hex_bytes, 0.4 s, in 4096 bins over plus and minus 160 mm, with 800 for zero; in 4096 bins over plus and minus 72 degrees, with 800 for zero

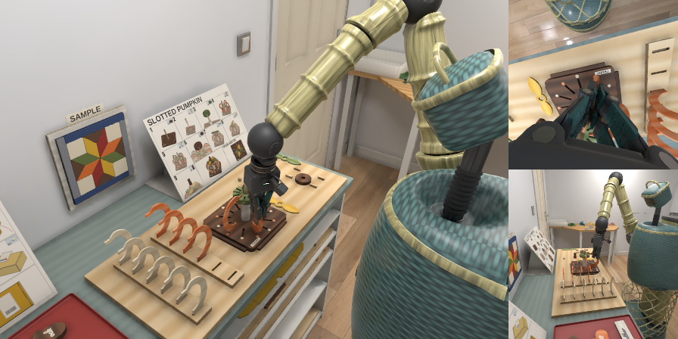R 23 668 829, -5 99 11, -91 0 -42, 3. Camera 803, 1 54 84, 100 -2 0

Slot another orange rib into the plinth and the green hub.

7937FC8627FF89B801FF1
